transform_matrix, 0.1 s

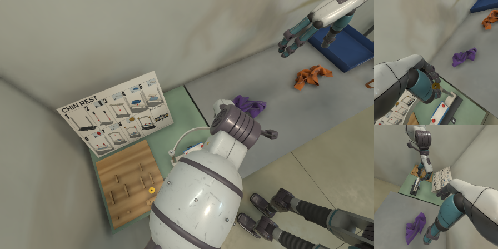R 513 -307 435, 0 0 -100, 59 81 0, 119, tips 21 -14 152, 30 130 154, 6 130 155. L 576 17 265, -3 5 -100, -67 74 6, 16, tips 22 -38 152, 34 -74 154, 9 -76 154. Base. Camera 501 276 837, 28 -29 -91, -75 -66 -2
right matrix: -0.807 0.590 -0.004 0.513 0.590 0.807 0.000 -0.307 0.003 -0.003 -1.000 0.435; gripper: 0.119; thumb: 0.021 -0.014 0.152; index: 0.030 0.130 0.154; middle: 0.006 0.130 0.155
left matrix: -0.742 -0.670 -0.030 0.576 -0.671 0.740 0.053 0.017 -0.013 0.060 -0.998 0.265; gripper: 0.016; thumb: 0.022 -0.038 0.152; index: 0.034 -0.074 0.154; middle: 0.009 -0.076 0.154
base: 0.000 0.000 0.000

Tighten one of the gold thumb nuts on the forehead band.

right matrix: -0.808 0.590 -0.004 0.513 0.590 0.808 0.000 -0.308 0.003 -0.003 -1.000 0.435
left matrix: -0.921 -0.389 -0.019 0.577 -0.389 0.919 0.057 0.017 -0.004 0.060 -0.998 0.265; gripper: 0.001; thumb: 0.024 -0.065 0.143; index: 0.031 -0.061 0.149; middle: 0.008 -0.063 0.148
